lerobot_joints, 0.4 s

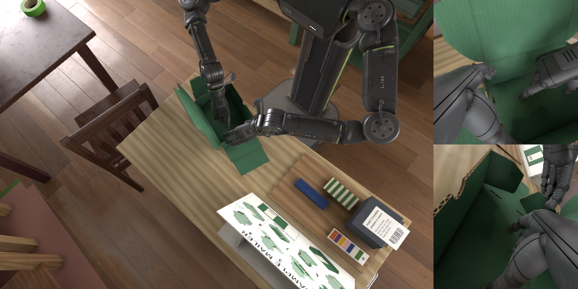R joints 60 35 -89 99 57 -41 5, 478 -23 11, 5 -2 -100, 44 90 0, 62, tips 13 -12 102, 13 89 103, 6 37 62, -8 33 55, -18 33 50. L joints 53 48 -73 107 66 -47 57, 475 73 74, -31 -51 -80, -95 23 22, 81, tips 13 31 89, 18 -110 90, 5 -112 90, -12 -113 86, -26 -104 71. Torso joints 731. Base. Camera 779 454 1071, -17 -36 -92, -75 65 -11
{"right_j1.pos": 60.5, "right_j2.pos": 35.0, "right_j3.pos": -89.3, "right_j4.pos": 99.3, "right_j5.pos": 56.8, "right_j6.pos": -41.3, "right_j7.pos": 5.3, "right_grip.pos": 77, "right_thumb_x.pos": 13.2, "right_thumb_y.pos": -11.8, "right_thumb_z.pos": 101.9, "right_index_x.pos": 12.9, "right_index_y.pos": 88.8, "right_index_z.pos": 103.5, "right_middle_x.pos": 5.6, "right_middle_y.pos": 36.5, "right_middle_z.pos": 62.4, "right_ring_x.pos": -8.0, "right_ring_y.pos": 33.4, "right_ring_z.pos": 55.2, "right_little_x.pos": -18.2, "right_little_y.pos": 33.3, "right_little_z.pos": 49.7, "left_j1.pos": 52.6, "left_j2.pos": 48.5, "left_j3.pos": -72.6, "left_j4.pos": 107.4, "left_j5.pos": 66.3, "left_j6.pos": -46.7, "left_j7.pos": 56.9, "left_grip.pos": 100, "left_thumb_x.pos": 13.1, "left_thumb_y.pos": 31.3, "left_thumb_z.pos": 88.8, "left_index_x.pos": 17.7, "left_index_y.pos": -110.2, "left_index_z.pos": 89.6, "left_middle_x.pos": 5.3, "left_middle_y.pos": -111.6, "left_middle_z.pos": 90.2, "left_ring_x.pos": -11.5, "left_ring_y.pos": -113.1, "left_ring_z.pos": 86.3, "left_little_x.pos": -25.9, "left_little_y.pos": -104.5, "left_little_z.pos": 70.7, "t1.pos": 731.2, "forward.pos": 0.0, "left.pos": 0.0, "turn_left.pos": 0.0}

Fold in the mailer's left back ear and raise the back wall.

{"right_j1.pos": 59.7, "right_j2.pos": 34.6, "right_j3.pos": -89.8, "right_j4.pos": 98.0, "right_j5.pos": 56.7, "right_j6.pos": -40.6, "right_j7.pos": 4.7, "right_grip.pos": 58, "right_thumb_x.pos": 16.0, "right_thumb_y.pos": -6.0, "right_thumb_z.pos": 103.1, "right_index_x.pos": 14.6, "right_index_y.pos": 75.0, "right_index_z.pos": 106.6, "right_middle_x.pos": 5.6, "right_middle_y.pos": 36.6, "right_middle_z.pos": 62.5, "right_ring_x.pos": -8.1, "right_ring_y.pos": 33.8, "right_ring_z.pos": 54.8, "right_little_x.pos": -18.1, "right_little_y.pos": 33.3, "right_little_z.pos": 49.8, "left_j1.pos": 45.8, "left_j2.pos": 51.7, "left_j3.pos": -72.6, "left_j4.pos": 111.6, "left_j5.pos": 54.9, "left_j6.pos": -38.4, "left_j7.pos": 60.1, "left_grip.pos": 100, "left_thumb_x.pos": 12.8, "left_thumb_y.pos": 31.4, "left_thumb_z.pos": 89.3, "left_index_x.pos": 17.6, "left_index_y.pos": -109.9, "left_index_z.pos": 89.3, "left_middle_x.pos": 1.2, "left_middle_y.pos": -109.2, "left_middle_z.pos": 91.3, "left_ring_x.pos": -9.5, "left_ring_y.pos": -108.6, "left_ring_z.pos": 89.3, "left_little_x.pos": -26.1, "left_little_y.pos": -105.3, "left_little_z.pos": 69.5, "t1.pos": 730.1, "forward.pos": 0.0, "left.pos": 0.0, "turn_left.pos": 0.0}
